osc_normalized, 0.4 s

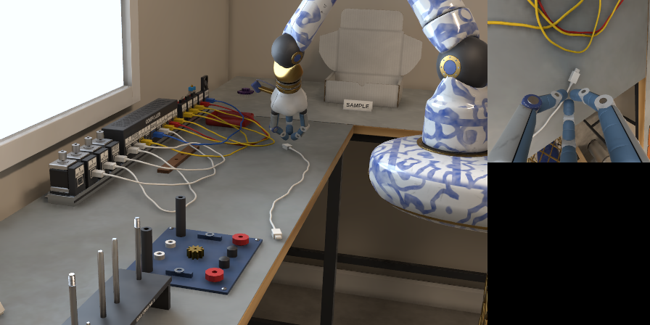R 452 -199 54, 5 -46 -89, -74 -62 28, 6, tips 0 -11 146, 9 5 146, -10 6 147. Base. Camera 111 1491 527, 25 -92 -31, -96 -27 2

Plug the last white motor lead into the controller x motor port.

[0.007, -0.032, -0.041, -0.020, 0.113, 0.226, 0.91, 0.000, 0.000, 0.000, 0.000, 0.000, 0.000, 0.000, 0.000, 0.000, 0.000, 0.000, 0.000]
